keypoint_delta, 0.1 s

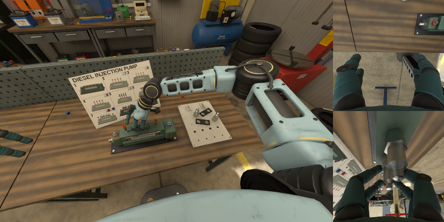R -160 449 268, -52 83 -22, 38 0 -92, 25, tips 19 -19 131, 19 22 131, -19 20 131, -19 -19 131. L -444 288 93, 0 100 0, 98 0 22, 112, tips 19 66 131, 19 -66 131, -19 -66 131, -19 66 131. Base. Head -13 52. Camera 593, 0 78 62, 100 0 0

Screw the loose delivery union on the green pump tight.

R501500500501501496498501504t500500499i500501500m500496500r500504500 L500500500 B500500500
